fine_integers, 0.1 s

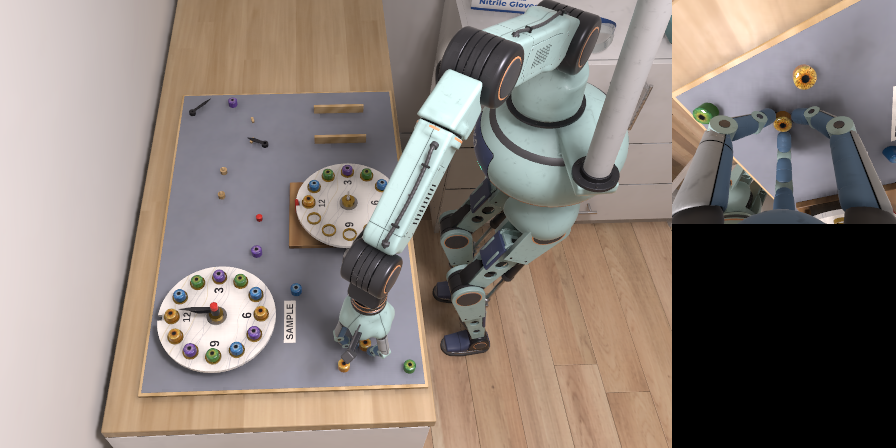R 390 495 28, 0 0 -100, 59 -81 0, 24, tips 0 -20 146, 17 9 147, -18 11 146. Base. Camera 469 1031 1126, -3 -59 -81, -100 4 0
38990,49481,2850,-29844,-9732,-65,2378,0,-1964,14619,1662,910,14674,-1813,1078,14629,0,0,0

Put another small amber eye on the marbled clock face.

38980,49493,2881,-29841,-9731,-70,1571,0,-1565,14619,1157,712,14675,-1416,879,14629,6,1,0
